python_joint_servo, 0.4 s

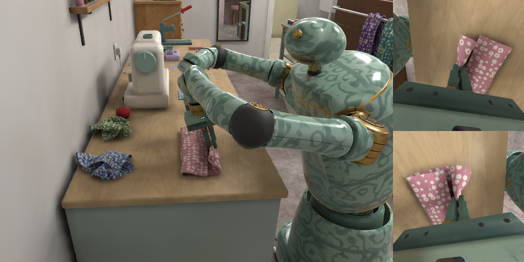R joints 126 29 -87 101 159 -124 29, 515 -103 200, -26 1 -97, -97 1 26, 5. L joints 132 19 -94 94 159 -116 22, 516 49 200, -26 1 -96, 96 -2 -26, 5. Torso joints 65. Base. Camera 623 902 686, -6 -89 -46, -100 7 0
right.servo_j([2.206, 0.512, -1.518, 1.764, 2.774, -2.172, 0.507])
right.gripper.move(0.005)
left.servo_j([2.306, 0.335, -1.648, 1.648, 2.773, -2.024, 0.391])
left.gripper.move(0.005)
torso.move(0.065)
base.move(0.000, 0.000, 0.000)

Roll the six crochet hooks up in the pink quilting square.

right.servo_j([2.174, 0.440, -1.546, 1.510, 2.803, -2.262, 0.385])
left.servo_j([2.261, 0.245, -1.672, 1.382, 2.808, -2.125, 0.281])
left.gripper.move(0.004)
